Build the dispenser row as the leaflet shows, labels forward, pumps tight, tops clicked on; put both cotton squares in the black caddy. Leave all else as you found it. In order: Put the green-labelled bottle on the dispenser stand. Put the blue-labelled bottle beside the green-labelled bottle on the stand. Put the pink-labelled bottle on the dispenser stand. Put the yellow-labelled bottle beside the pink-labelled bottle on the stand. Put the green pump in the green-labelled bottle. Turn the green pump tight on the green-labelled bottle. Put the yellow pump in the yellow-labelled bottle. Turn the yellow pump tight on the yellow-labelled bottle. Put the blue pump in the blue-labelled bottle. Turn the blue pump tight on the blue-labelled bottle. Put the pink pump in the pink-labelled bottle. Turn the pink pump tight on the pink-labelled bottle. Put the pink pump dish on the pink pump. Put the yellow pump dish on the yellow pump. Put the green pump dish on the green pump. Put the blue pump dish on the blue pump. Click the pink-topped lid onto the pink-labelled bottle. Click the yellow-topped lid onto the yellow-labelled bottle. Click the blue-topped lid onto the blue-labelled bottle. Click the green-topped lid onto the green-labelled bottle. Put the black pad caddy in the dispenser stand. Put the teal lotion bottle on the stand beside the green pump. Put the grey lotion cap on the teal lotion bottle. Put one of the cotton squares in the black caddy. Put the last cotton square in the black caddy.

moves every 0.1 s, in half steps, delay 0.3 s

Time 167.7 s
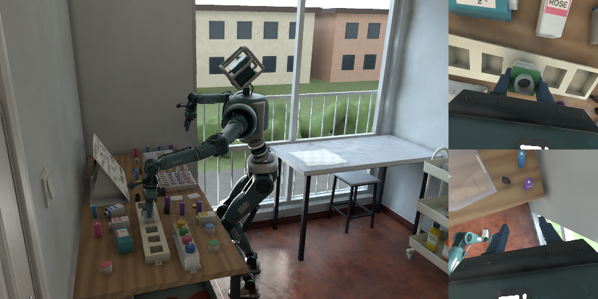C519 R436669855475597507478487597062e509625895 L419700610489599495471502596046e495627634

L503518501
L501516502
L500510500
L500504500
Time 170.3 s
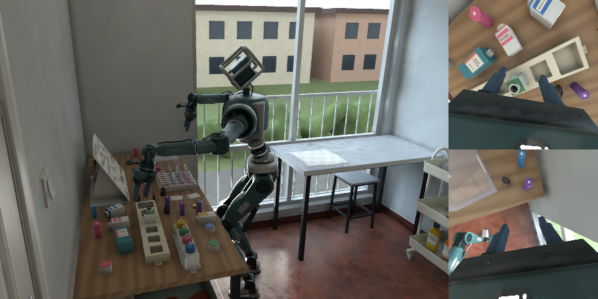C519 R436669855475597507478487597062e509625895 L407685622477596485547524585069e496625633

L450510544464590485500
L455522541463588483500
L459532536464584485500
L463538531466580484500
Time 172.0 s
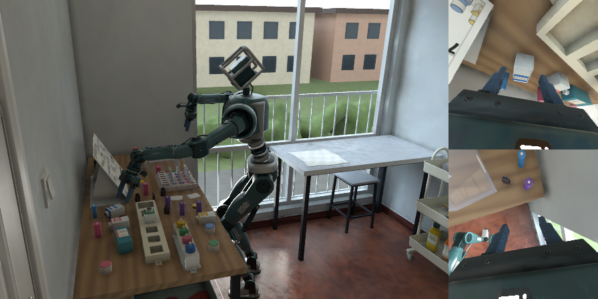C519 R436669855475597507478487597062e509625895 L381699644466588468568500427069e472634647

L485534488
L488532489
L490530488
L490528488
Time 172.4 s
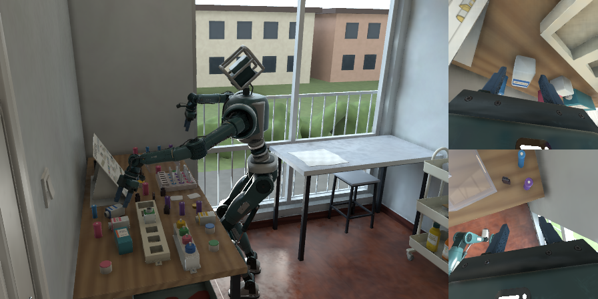C519 R436669855475597507478487597062e509625895 L378705642466588468569500428069e470636650

L490520492
L495512496
L499506498
hold
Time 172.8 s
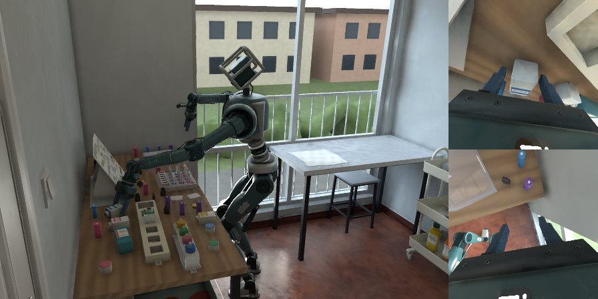C519 R436669855475597507478487597062e509625895 L376712640466588468569500428069e467640654

hold
L500500500500498500462
hold
hold
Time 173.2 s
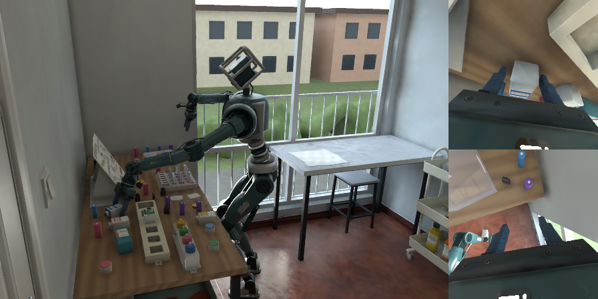C519 R436669855475597507478487597062e509625895 L376713639466588468569500428069e466641655

hold
hold
hold
hold
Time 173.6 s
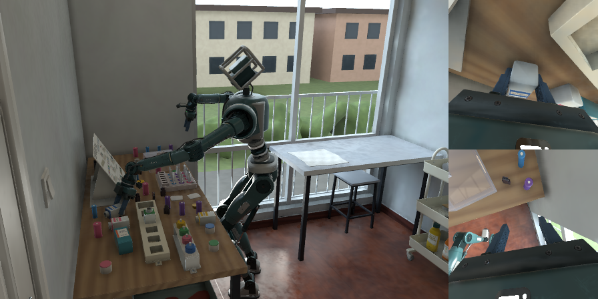C519 R436669855475597507478487597062e509625895 L376713639466588467570500428046e466641655

hold
R494500487 L500492500
R487500468 L500480500e498484494
R477500443 L500458500
R469500422e428504470 L500438500
R465500413e420504461 L500420500
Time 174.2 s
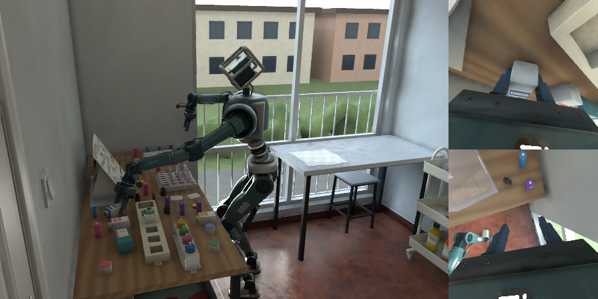C519 R435669853475597507478487597062e508625895 L376711640466588467570500428046e466640655

R466500415e420502454 L500406500
R476500434e443504463 L500396500
R484500460 L501400502
R491500479 L501422502
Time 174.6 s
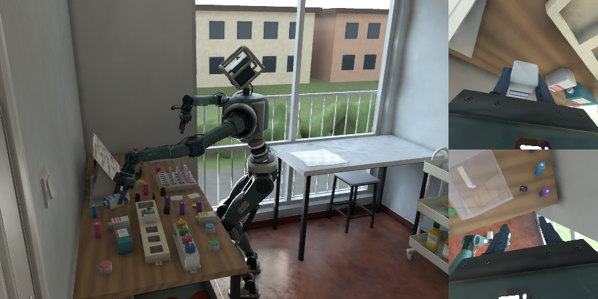C519 R428669836475597507478487597062e494626888 L376697639466588467570500428046e468634651

L500454500
L499478498
hold
hold
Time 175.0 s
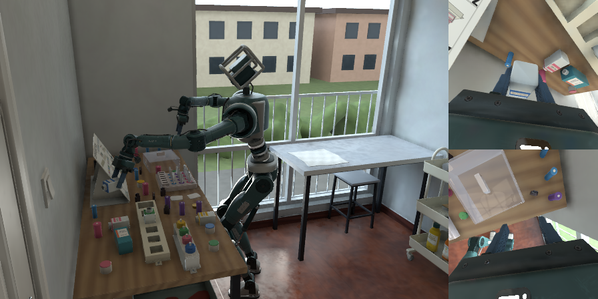C519 R425669828475597507478487597062e485627882 L376679640466588467570500428046e469627649

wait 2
B499501501
B498505506
B496512515
B494519525
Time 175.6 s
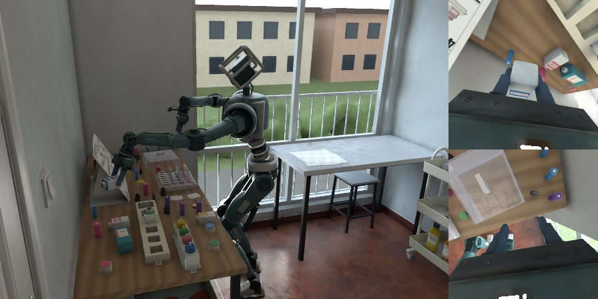C519 R425669828475597507478487597062e485627882 L376676639466588467570500428046e469626649

B491525533
B490529538
B490530540
B490528537
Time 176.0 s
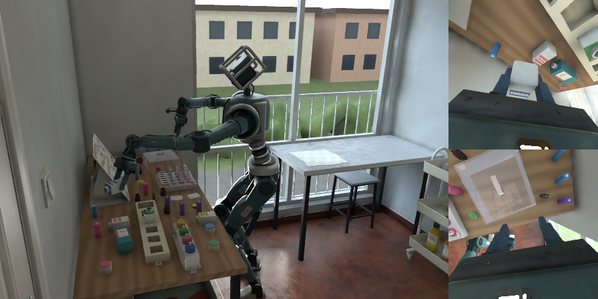C519 R423669816475597505472487595062e481627875 L384676625468588465574500432046e475626641

L498500501500502500500 B492524531
B494517522
B497508511
B499504506
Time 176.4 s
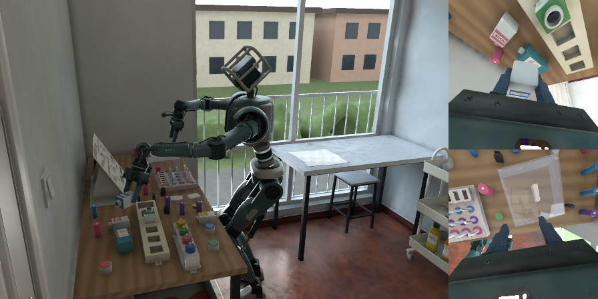C519 R421669792474597503463487592062e472627855 L402677598472588462580500440046e493626622

B500508510
B498516520
B497524530
B496529536
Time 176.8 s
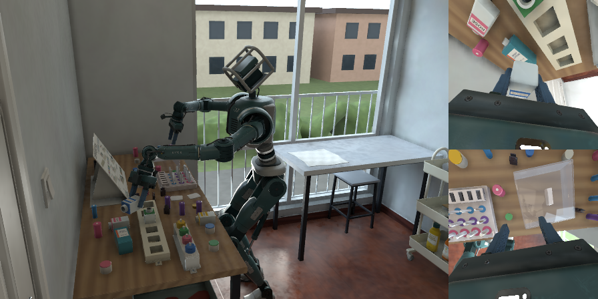C519 R421669781474597502458487590062e469627847 L411676586473588461583500444046e501626614

B496531538
B496530537
B496526533
B497521527
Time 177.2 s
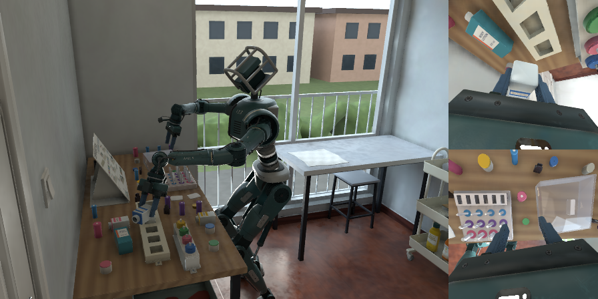C519 R420669759474597499450487586062e463627831 L429676564477588459588500452046e513626602

L499498503 B498514517
B500506508
B501504506
B501510513
